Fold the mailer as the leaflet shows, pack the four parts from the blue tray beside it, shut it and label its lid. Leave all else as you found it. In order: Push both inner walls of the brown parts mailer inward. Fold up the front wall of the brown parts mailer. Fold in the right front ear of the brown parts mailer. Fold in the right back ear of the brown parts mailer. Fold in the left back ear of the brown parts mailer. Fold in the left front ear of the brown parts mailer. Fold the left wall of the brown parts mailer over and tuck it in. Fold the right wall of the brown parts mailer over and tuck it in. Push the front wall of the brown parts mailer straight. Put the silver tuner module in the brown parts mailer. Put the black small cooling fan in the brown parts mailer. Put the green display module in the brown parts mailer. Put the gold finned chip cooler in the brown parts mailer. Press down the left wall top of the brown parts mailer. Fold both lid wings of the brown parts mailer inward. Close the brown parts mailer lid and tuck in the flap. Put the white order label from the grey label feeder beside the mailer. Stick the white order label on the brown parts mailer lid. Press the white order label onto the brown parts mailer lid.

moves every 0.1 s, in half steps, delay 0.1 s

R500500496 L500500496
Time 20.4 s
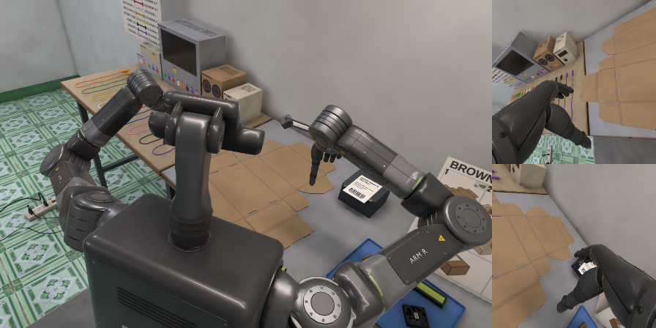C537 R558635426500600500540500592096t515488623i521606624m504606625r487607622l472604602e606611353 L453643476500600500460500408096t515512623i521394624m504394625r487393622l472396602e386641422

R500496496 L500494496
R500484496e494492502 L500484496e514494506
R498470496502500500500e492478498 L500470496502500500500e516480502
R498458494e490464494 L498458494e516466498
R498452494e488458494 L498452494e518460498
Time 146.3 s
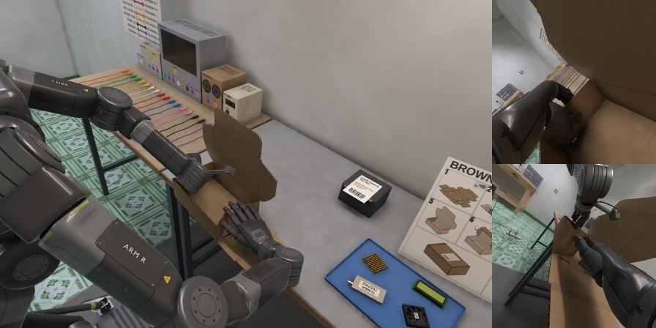C537 R508687404476584548456446572030t555604575i527643597m505653602r483644597l460623585e488626315 L469673457492592537522538410005t517462622i523438626m506446623r490457557l478459551e416611450

Ri501499502 L506502512492520510500t499500500i499500500m500499500r500500501e475510537
L508498512496520510500t499501500i499499500r500500501e475510533
Rl505482515 L508496510504522510500t498501500i500498500m500497500e479510524
Ri501499502 L506496508510524508500t499501499i500498499m500497500e478512520
Ri501498503 L506498504514524506500t499502499i500495499m500494500e478514516
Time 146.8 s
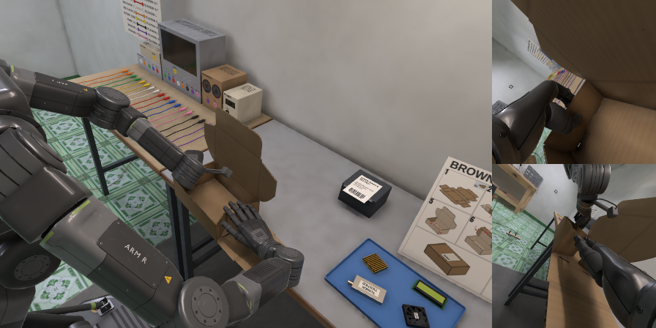C537 R508687404476584548456446572030t555604575i527645596m505653602r483644597l460623585e488626315 L470672459491593536502537407013t517468623i523436626m506444623r490457557l478459551e412614455

L506498504514524506500t498509500i500490499m500486501r500500503l500501504e478516516
L506498504514522506500t497517501i501483500m500481502r500500504l500501503e480516514
L506498504514520504500t497525501i501482500m500479502r500502506l501503504e480514514
L504500500512516504500t497525499i501488500m500484501r500501503l501501504
L504500500512514504500t498519498i500495500r500500502l501501504e484510510
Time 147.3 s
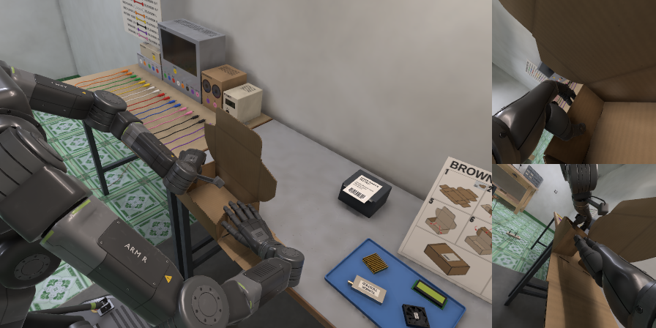C537 R508687404475584548456446572030t555604575i527644596m505653602r483644597l461623585e488626315 L471670460495587548483547413057t515491624i523416625m506421625r490459562l479461556e409617457

Ri500497502 L506496500514510502500t498511498m500496500r500500502e486516504
Rl504483514 L506496498518508500500t499505499l500500502e484524498
L504498498520506500500t499500500i500501500e474540489
Ri501497503 L504498498520506498500t499496501r500501501e466552485
Ri501498502 L504498500518512498500t499493501e462542497
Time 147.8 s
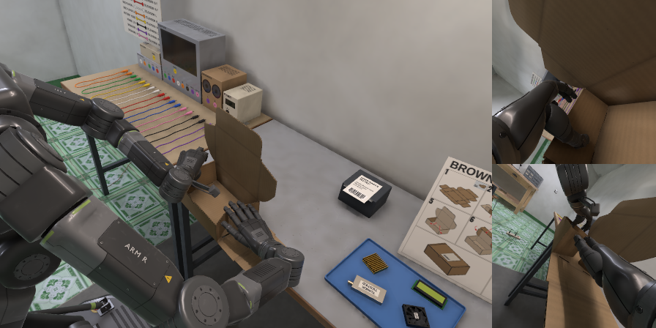C537 R508687404476584548456446572029t555604575i527643597m505653602r483644597l461623585e488626315 L472669461498580560476558422076t515505622i523414625m506415625r490459565l479461559e406622455

L506498500516522500500t499492501r500501501e464526515
L506496500512526502500t499492501
Ri501499502l503483514 L506500498508528502500t499492500
L506500498506526502500t499492500
Ri501498503 L506502498504524504500
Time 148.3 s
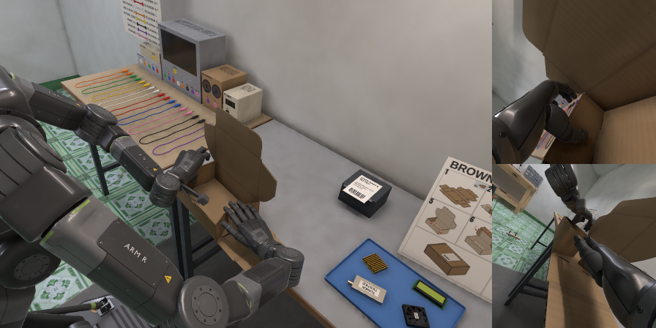C537 R508687404476584548456446572030t555604575i527644596m505653602r483644597l460623585e488626315 L473667460511573567462566435067t515497624i523415625m506415625r490460566l479461560e400628456

L506502498t498494500
Ri500497504 L504502500502506500500t498495501
L504502500500502500500t497495501
hold
Ri501497503l504483514
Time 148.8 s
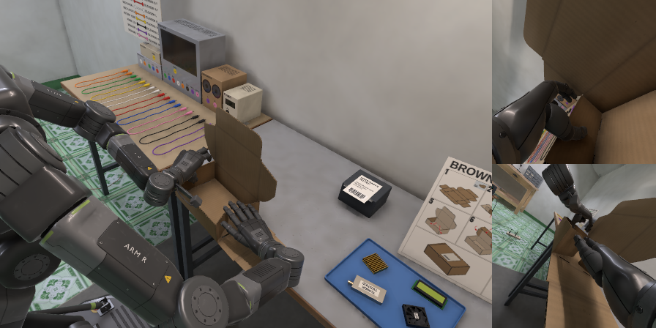C537 R508687404475584548456446572030t555604575i526644596m505653602r483644597l460623585e488626315 L474667460516572567456566439063t516493625i523415625m506415625r490460566l479461560e398627459

L502504502t497497500
L502506504496498502500
Ri501497503 L504508504492498506500t497498500
L504510506492498508500
L504512504494500508500
Ri501497503 L504514504494500506500t497500499
